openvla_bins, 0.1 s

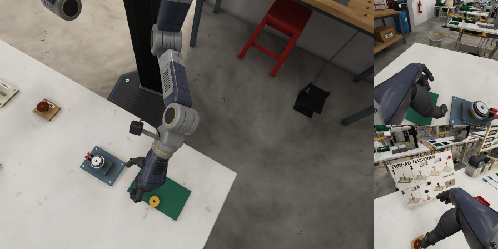R -545 -200 499, 16 80 58, -96 27 -12, 96, tips 15 -12 123, 21 106 124, 4 106 125, -13 107 122, -28 104 102. L -159 154 599, -71 31 64, -10 -93 34, 40, tips 16 -6 123, 16 -77 108, 6 -44 74, -10 -40 66, -21 -39 60. Base. Camera 724, 9 -35 -93

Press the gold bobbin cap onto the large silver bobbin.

128 128 128 128 128 128 255 128 128 128 128 128 128 128 128 128 128 128 128 128 128 128 143 139 133 130 132 126 77 127 127 126 128 128 128 128 128 128 128 128 128 128 128 128 128 128 128
